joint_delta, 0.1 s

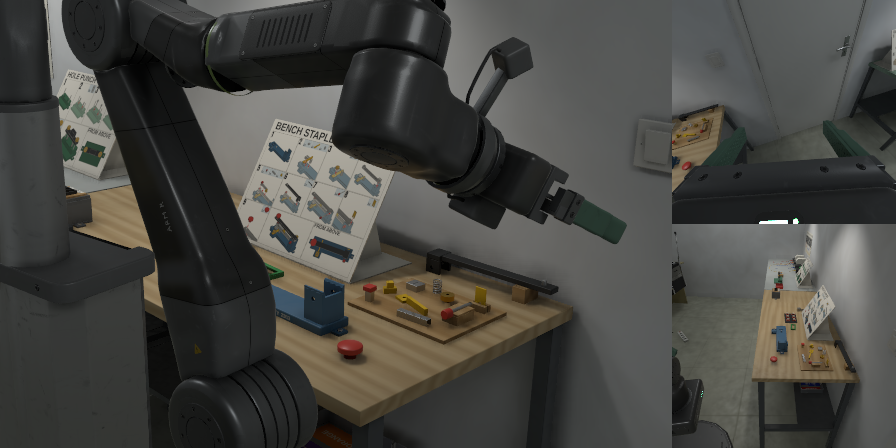R joints 94 -16 97 60 80 110, 197 -270 443, 83 -31 -46, -38 -92 -7, 110. Torso joints 413. Base. Camera -540 -561 668, 77 57 -30, 60 -80 2

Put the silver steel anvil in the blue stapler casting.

B493561474
